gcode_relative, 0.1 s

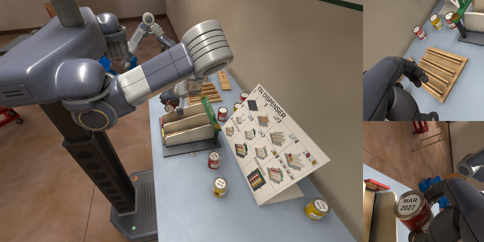R 292 114 165, 15 48 -86, -90 44 9, 47, tips 16 15 124, 23 77 126, 7 77 125, -10 42 56, -22 41 51. L 333 439 244, 0 0 -100, -87 50 0, 52, tips 15 -13 124, 24 -80 125, 6 -80 125, -10 -40 66, -21 -39 60. Base. Camera 247 -596 720, 9 71 -69, 98 -17 -5

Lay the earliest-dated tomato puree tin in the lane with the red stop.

T1 G91 G1 X-0.3 Y-3.1 Z-1.4 A0.4 B-1.0 C4.2 S32.7
T2 G91 G1 X0.0 Y0.0 Z0.0 A0.0 B0.0 C0.0 S52.1
